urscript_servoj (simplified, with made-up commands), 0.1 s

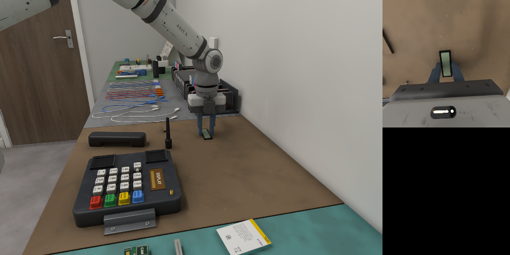R joints -10 58 71 0 51 -64, 721 119 15, 0 0 -100, 96 -27 0, 27. Torso joints 488. Base. Camera 370 -506 339, 39 83 -40, 90 -43 0
servoj([-0.1772, 1.0063, 1.2400, 0.0015, 0.8914, -1.1255])
rq_move(192)
set_torso([0.488])
set_base([0.000, 0.000, 0.0000])

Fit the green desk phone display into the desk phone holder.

servoj([-0.1776, 0.9946, 1.2461, 0.0015, 0.8971, -1.1252])
rq_move(204)
